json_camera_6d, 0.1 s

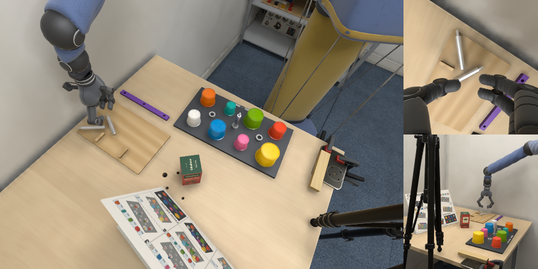R -373 -82 824, -6 49 87, 9 -86 50, 33, tips 0 -31 159, 15 25 160, -15 25 160. Base. Camera 783, 7 -49 -87
{"arm": {"position": [-0.373, -0.082, 0.824], "rotation": [-0.994, -0.110, -0.011, 0.090, -0.863, 0.497], "gripper": 0.033, "thumb": [0.000, -0.031, 0.159], "index": [0.015, 0.025, 0.160], "middle": [-0.015, 0.025, 0.160]}, "base": [0.000, 0.000, 0.000]}

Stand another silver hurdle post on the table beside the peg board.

{"arm": {"position": [-0.385, -0.077, 0.823], "rotation": [-0.995, -0.092, -0.031, 0.064, -0.866, 0.496], "gripper": 0.036, "thumb": [0.000, -0.038, 0.162], "index": [0.015, 0.025, 0.160], "middle": [-0.015, 0.025, 0.160]}, "base": [0.000, 0.000, 0.000]}
